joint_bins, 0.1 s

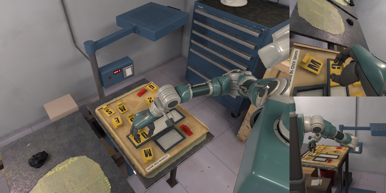R joints 30 54 -46 121 50 -61 14, 461 -114 76, 0 1 -100, 77 63 0, 29, tips 15 25 125, 24 69 126, 7 69 125, -10 40 65, -22 40 59. Torso joints 718. Camera 172 328 808, 38 -62 -69, -87 -50 -4

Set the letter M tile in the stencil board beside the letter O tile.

136 127 122 121 156 126 84 78 128 128 128 128 128 128 128 128 128 128 128 128 128 128 128 128
